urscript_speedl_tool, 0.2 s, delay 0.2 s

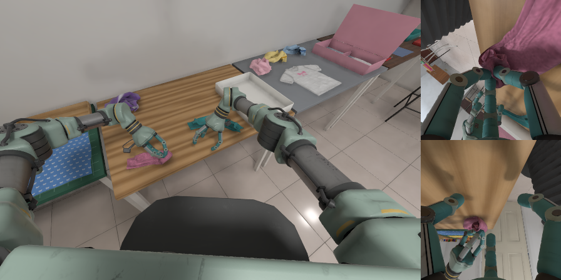R -30 588 453, -48 82 -32, 13 -29 -95, 89, tips 0 -53 147, 46 26 146, -46 26 147. L -210 592 384, 59 75 -30, -67 66 34, 2, tips 0 13 147, 5 -4 146, -6 -4 146. Base. Head 3 52. Camera 1425, 0 79 62, 100 0 0

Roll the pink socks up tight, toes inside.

speedl(in_tool([0.000, 0.000, 0.000, 0.00, 0.00, 0.00]), a=5) # right
rq_move(93) # right
set_thumb([0.000, 0.000, 0.000]) # right
set_index([0.000, 0.000, 0.000]) # right
set_middle([0.000, 0.000, 0.000]) # right
speedl(in_tool([0.001, 0.017, -0.030, 0.29, -0.20, -0.18]), a=5) # left
rq_move(255) # left
set_thumb([0.000, 0.000, 0.000]) # left
set_index([0.000, 0.000, 0.000]) # left
set_middle([0.000, 0.000, 0.000]) # left
set_base([0.000, 0.000, 0.00])
set_head([0.00, 0.00])
